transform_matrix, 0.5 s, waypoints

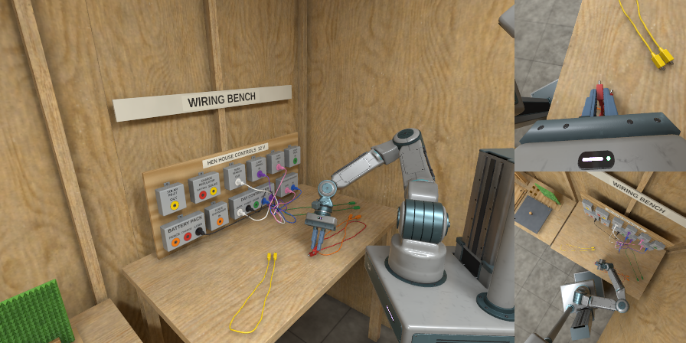R 331 -185 44, 23 52 -82, 91 -41 0, 12. Base. Camera 445 765 658, 9 -95 -31, -100 -8 -5
matrix: 0.342 0.910 0.235 0.331 0.748 -0.415 0.517 -0.185 0.568 -0.001 -0.823 0.044; gripper: 0.012
base: 0.000 0.000 0.000

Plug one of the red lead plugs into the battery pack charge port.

matrix: 0.576 0.713 0.399 0.451 0.588 -0.701 0.404 -0.273 0.568 0.002 -0.823 0.178; gripper: 0.000
